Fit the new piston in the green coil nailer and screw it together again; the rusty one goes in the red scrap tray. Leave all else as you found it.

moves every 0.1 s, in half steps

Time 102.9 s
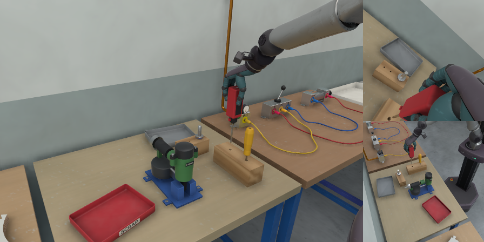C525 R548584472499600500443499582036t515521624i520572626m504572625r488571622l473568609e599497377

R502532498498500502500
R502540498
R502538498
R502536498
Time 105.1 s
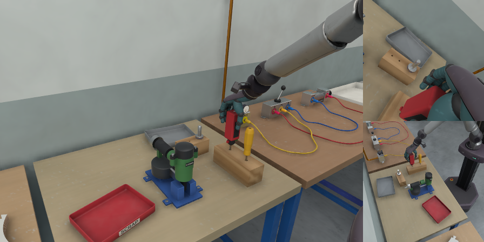C525 R548606472498600499443500582055t514512624i521581626m504581625r488581622l472583610e598503387

R503464496t501488500i500512500m500512500r500513500l500512498
R502430498t500489500
R500404498
R495398491
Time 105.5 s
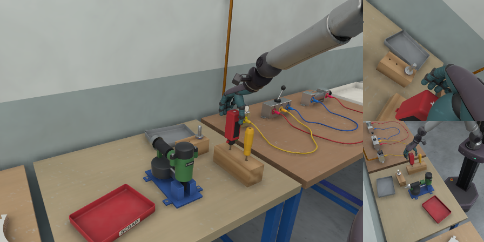C525 R548600472498600499443500582075t515502625i521592626m504592625r488593622l472594608e599501383

R476416472
R454440448
R428470419500502500500
R414492403
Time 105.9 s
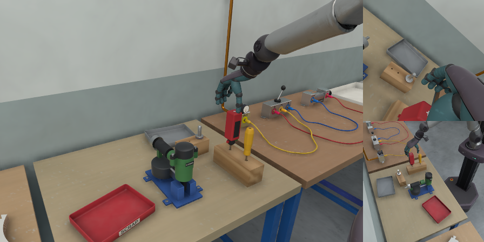C525 R542587466498600499444500583078t515500624i521593626m504593625r488594622l472594607e596496374

R406506394
R404512391
R402514391502502498500
R402516391
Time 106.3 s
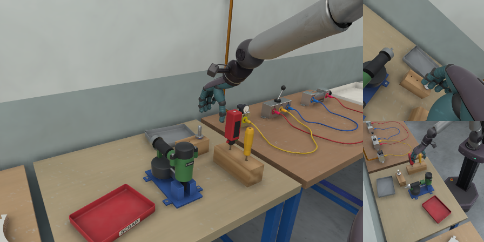C525 R528588451498600499444500583078t515500624i521593626m504593625r488594622l472594607e589494364

R400518391
R406522396e449504451
R421530414e451508464
R444534436e457510475
